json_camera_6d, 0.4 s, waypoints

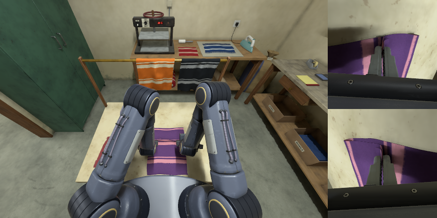R 119 213 831, 0 7 100, 0 100 -7, 3. L -81 213 831, 0 7 100, 0 -100 7, 3. Base. Head 0 50. Camera 1598, 0 -64 -77
{"right": {"position": [0.119, 0.213, 0.831], "rotation": [1.000, 0.004, -0.001, -0.004, 0.998, -0.070], "gripper": 0.003}, "left": {"position": [-0.081, 0.213, 0.831], "rotation": [-1.000, -0.001, -0.001, 0.001, -0.998, 0.070], "gripper": 0.003}, "base": [0.000, 0.000, 0.000], "head": [0.000, 0.872]}

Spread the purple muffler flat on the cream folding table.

{"right": {"position": [0.120, 0.203, 0.832], "rotation": [1.000, 0.003, -0.001, -0.003, 0.998, -0.069], "gripper": 0.022}, "left": {"position": [-0.080, 0.204, 0.832], "rotation": [-1.000, -0.001, -0.001, 0.001, -0.997, 0.071], "gripper": 0.022}, "base": [0.000, 0.000, 0.000], "head": [0.002, 0.871]}
